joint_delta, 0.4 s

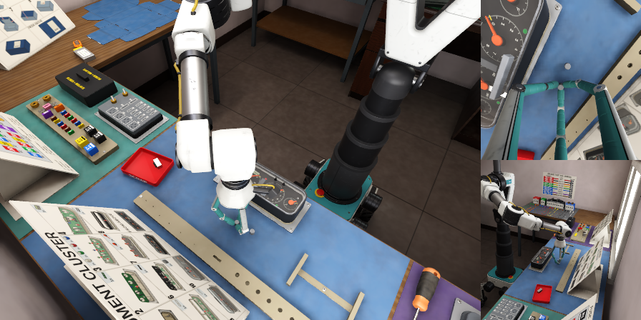R joints 77 34 -100 76 -98 71 -137, 572 -140 22, 0 0 -100, 100 1 0, 9, tips 0 -12 199, 10 6 199, -8 5 199. Torso joints 397. Base. Camera 811 62 684, -49 -38 -79, -62 78 0

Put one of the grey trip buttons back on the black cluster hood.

R557539516599518562548491t500505499i493496497m507496498 B500500500
